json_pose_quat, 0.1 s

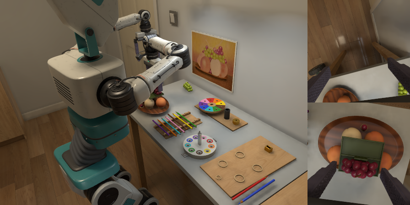R 443 81 116, 0 0 -100, 18 98 0, 99. L 597 319 190, -1 -1 -100, 95 -30 0, 128. Base. Camera -291 -864 702, 52 69 -50, 76 -64 -9
{"right": {"position": [0.443, 0.081, 0.116], "rotation": [0.001, 0.088, 0.996, 0.000], "gripper": 0.099}, "left": {"position": [0.597, 0.319, 0.190], "rotation": [0.003, 0.807, 0.591, -0.006], "gripper": 0.128}, "base": [0.000, 0.000, 0.000]}

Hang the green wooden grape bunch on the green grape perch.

{"right": {"position": [0.434, 0.057, 0.151]}, "left": {"position": [0.610, 0.279, 0.179], "rotation": [0.021, 0.737, 0.676, -0.024], "gripper": 0.106}}
